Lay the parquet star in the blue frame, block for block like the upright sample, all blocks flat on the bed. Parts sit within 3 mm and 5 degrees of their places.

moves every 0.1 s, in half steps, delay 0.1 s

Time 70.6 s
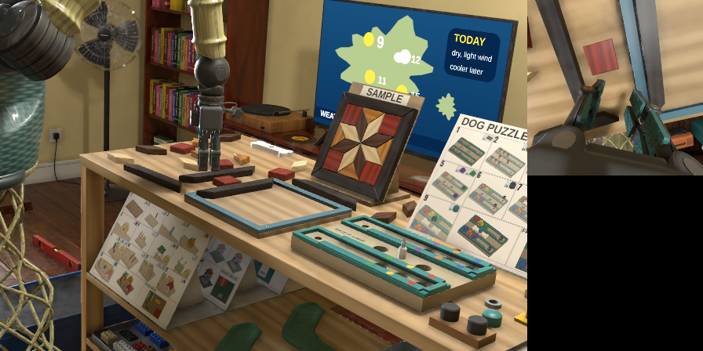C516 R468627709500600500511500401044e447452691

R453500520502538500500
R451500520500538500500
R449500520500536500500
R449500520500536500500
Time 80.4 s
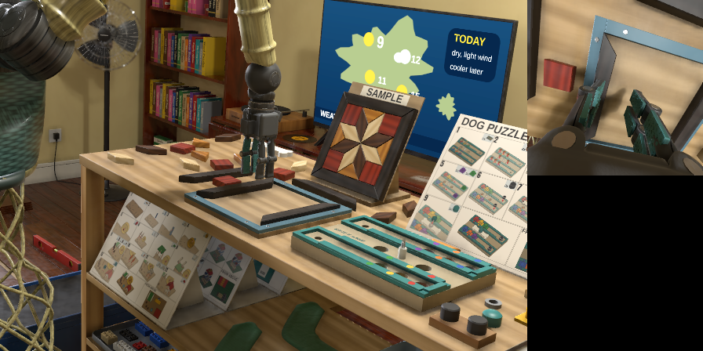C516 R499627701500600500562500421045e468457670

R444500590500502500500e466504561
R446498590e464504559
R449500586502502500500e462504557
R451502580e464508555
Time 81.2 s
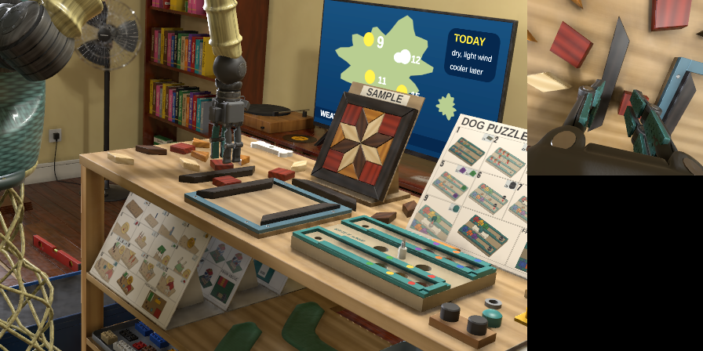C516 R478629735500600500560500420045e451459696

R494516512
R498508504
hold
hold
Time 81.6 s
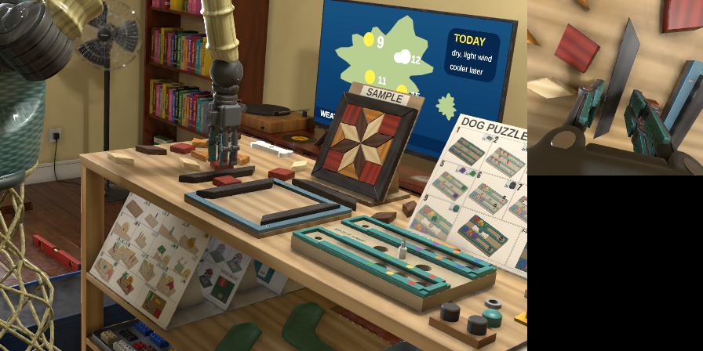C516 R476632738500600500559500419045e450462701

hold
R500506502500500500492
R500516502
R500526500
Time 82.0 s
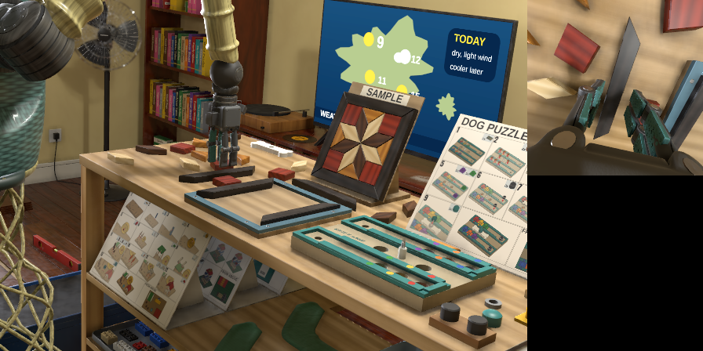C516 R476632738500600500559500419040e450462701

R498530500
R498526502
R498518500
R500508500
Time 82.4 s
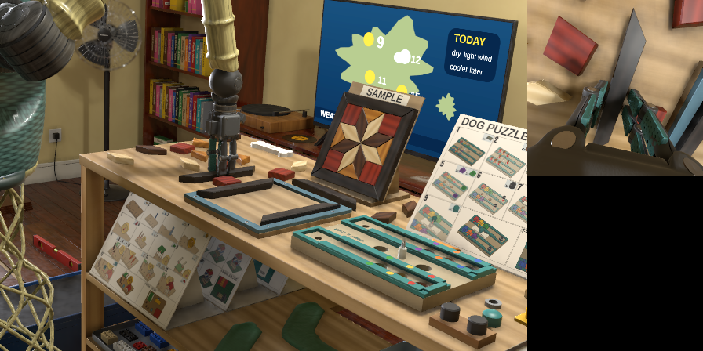C516 R476638738500600500559500419037e452467704

R500502500
hold
R498500500500498500463
hold
R500500500
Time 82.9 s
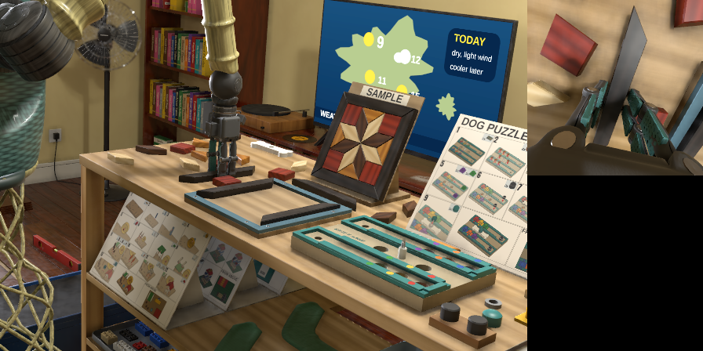C516 R476639738500600500559500419037e453468705

hold
R500498500
R500488500
R500472500500502500500
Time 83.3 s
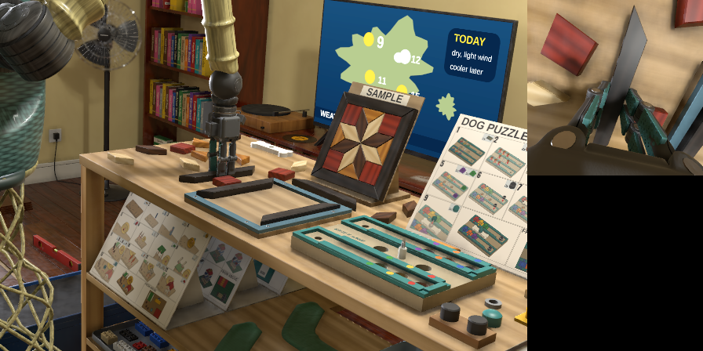C516 R476639738500600500560500420029e453467705

R506448494500506500500
R513430486500512500500
R527438477500524500500
R539458470500532500500
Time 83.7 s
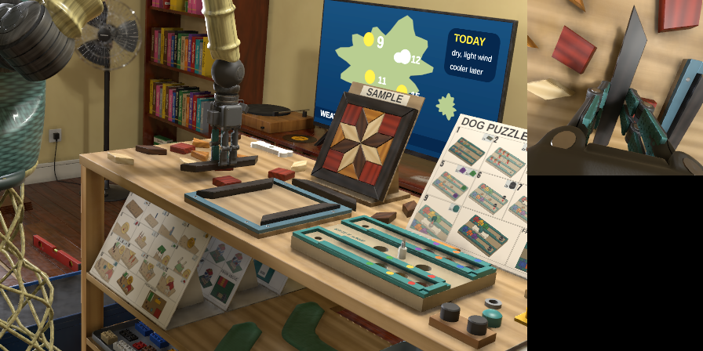C516 R478629737500600500556500417029e450460699

R545480466500536500500
R545492466500536500500
R543498466500538500500
R543500466500538500500
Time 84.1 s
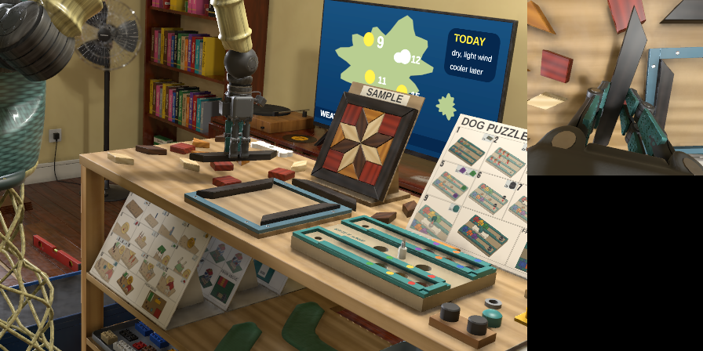C516 R487623729500600500533500406029e451456693

R543500466500536500500
R543500466498534500500
R543498466498536498500
R541498466500536498500
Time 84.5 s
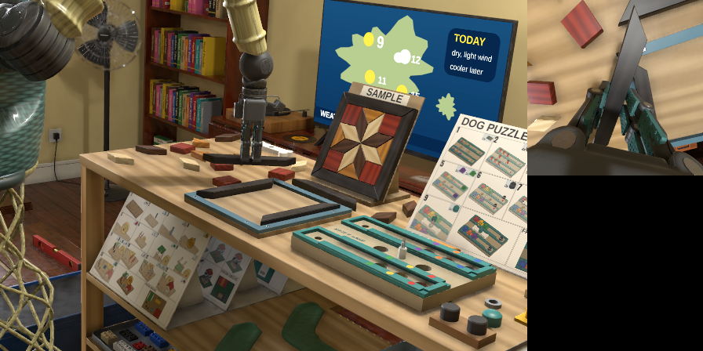C516 R497624722499600500506500400029e455457690

R543498466500536498500
R545500464500536500500
R543500466500536500500
R543498466500536500500
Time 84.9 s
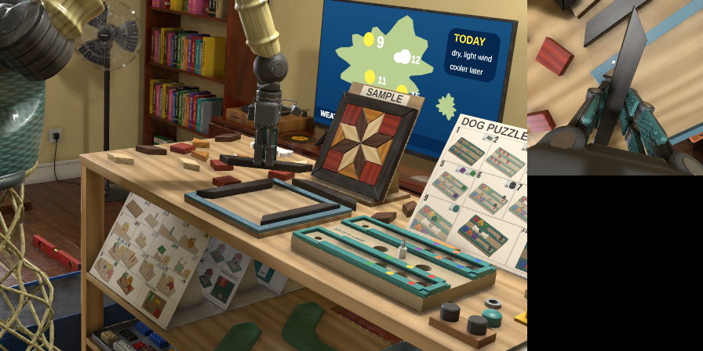C516 R505623715500600500482500402029e458458688

R543498466500538498500
R543498466500538498500
R543500464500536500500
R541500466500534500500
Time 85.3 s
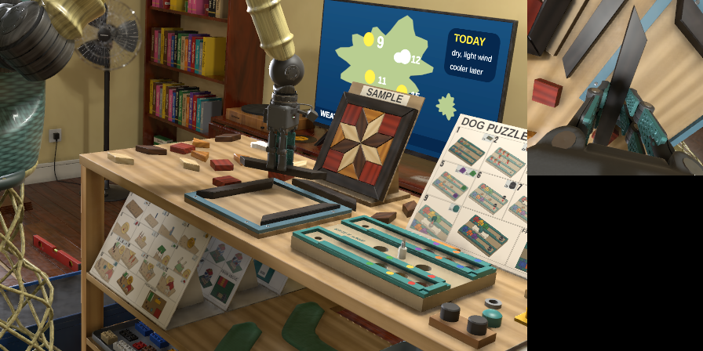C516 R516623707500600500452500412029e461460686

R539502468500534500500
R537504469500532498500
R533510475500528498500
R527518477498522500500
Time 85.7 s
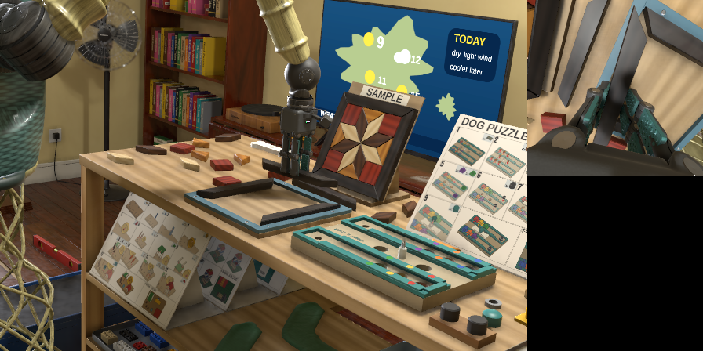C516 R525624700500600501431500427029e465462685

R517524487498514500500
R508522496
R500514498500502500500
hold
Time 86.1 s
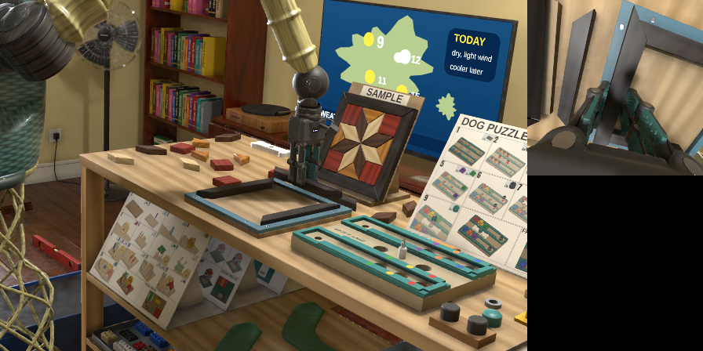C516 R529628697500600500423500436029e468467687

hold
hold
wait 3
R498496502
hold
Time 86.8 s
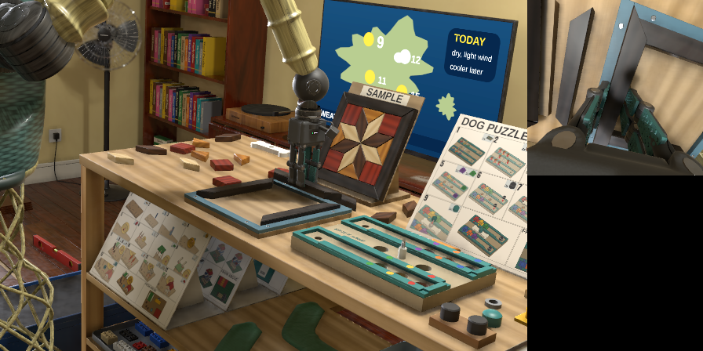C516 R529630696500600500423500436029e469467686

hold
hold
R500508498
R500514496
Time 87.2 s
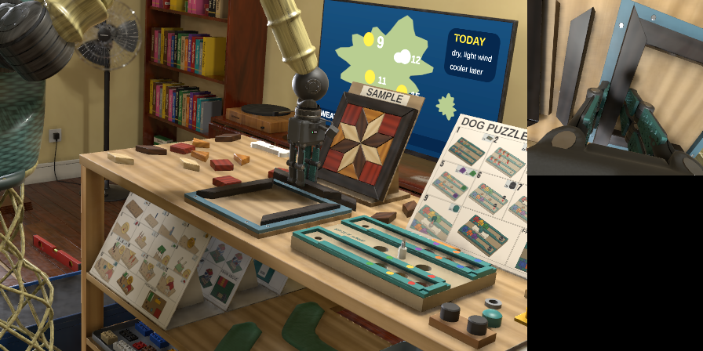C516 R529629697500600500423500436029e469467687

R498518498
R496518498
R496518498
R498516500
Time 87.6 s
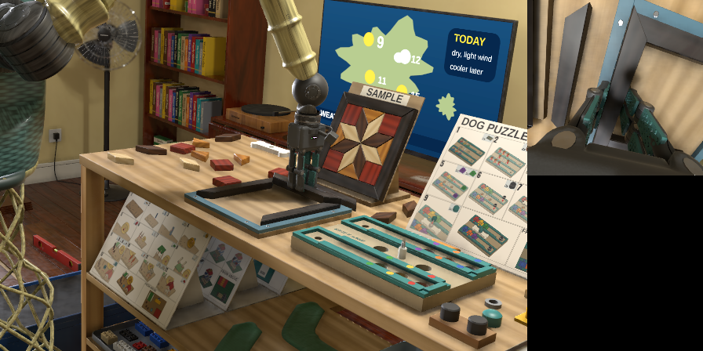C516 R529633696500600500423500436029e471470687

R500512502
R502508502
R502504502
hold
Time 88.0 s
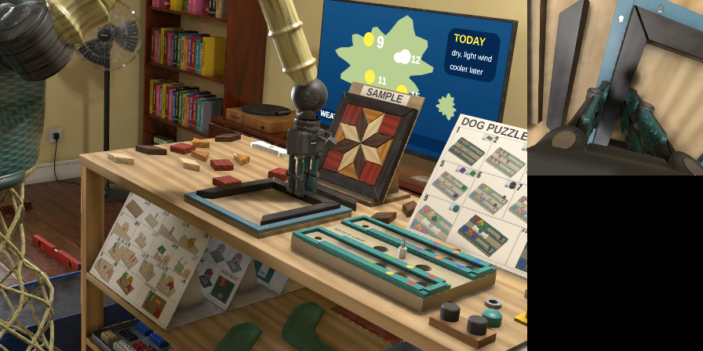C516 R529636696500600500423500436029e472472687

hold
R500500500500500500511
hold
hold
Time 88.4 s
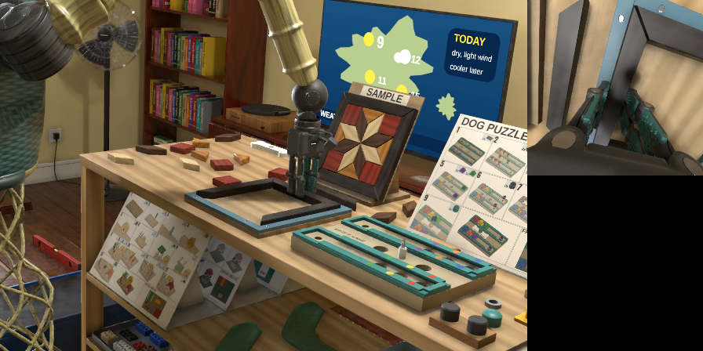C516 R529636696500600500423500436029e473472687

R498500502
R498494502
R498484500
R508468506500500498504
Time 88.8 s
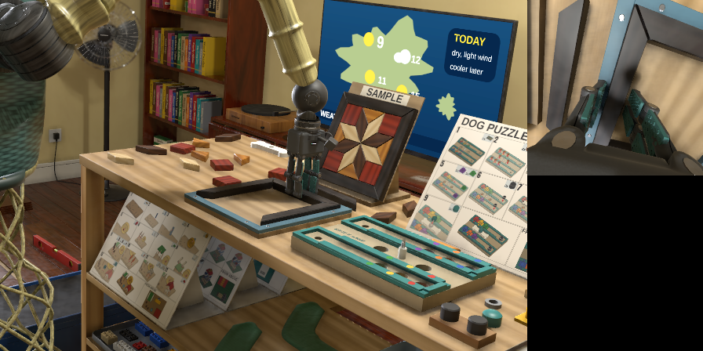C516 R529636696500600500423500436040e472472687

R521454519500502500500e482480497
R539458536500502500500e488494510
R556476552500502500500
R564494559500502500500
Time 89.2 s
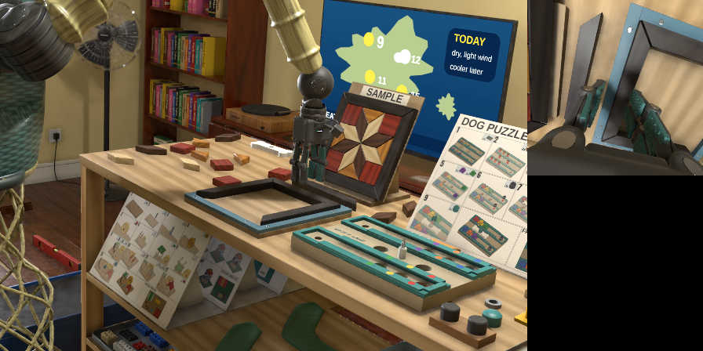C516 R533628700500600500423500437044e469469688

R558508552500504500500
R543516536
R519520517
R506518504
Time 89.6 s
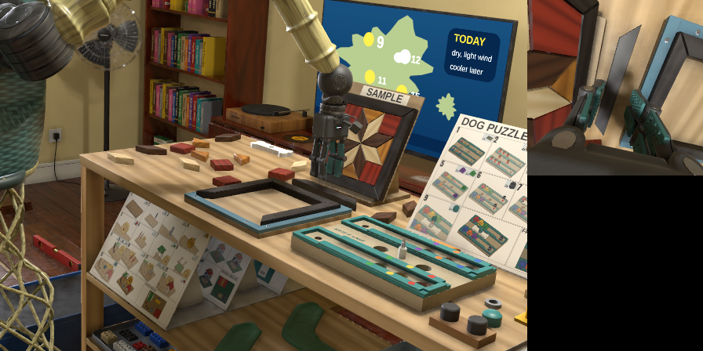C516 R546629711500600500421499438044e472477694

hold
hold
hold
R498506500
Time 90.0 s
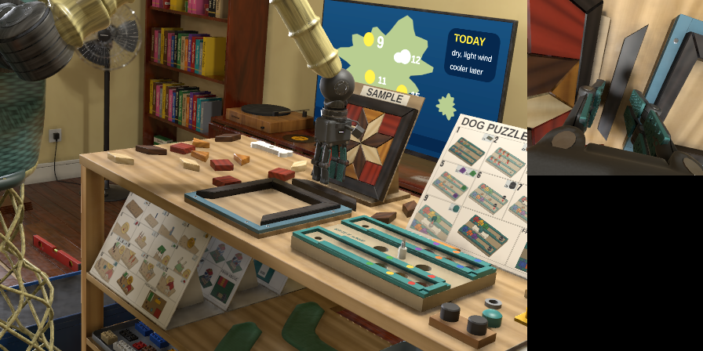C516 R547631711500600500421500438044e473479695

R498516500
R498526500
R498532500
R498528500
